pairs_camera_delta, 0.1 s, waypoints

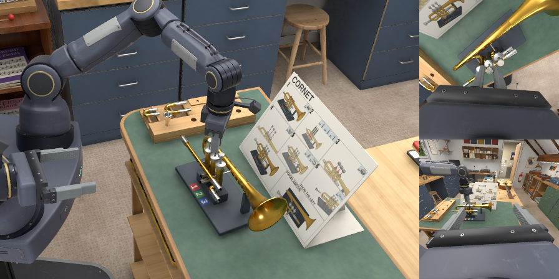R -247 58 1025, 88 -12 45, 45 51 -74, 110. L 18 14 1419, -7 75 66, -25 62 -74, 20. Base. Camera 1130, 7 -75 -65

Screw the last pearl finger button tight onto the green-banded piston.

R: position x=+0 y=+1 z=+0 | L: position x=+0 y=+0 z=+0 rotation rx=-2.9 ry=+30.8 rz=+26.9 grip=-12 | base forward=+0 left=+0 turn_left=+0.0
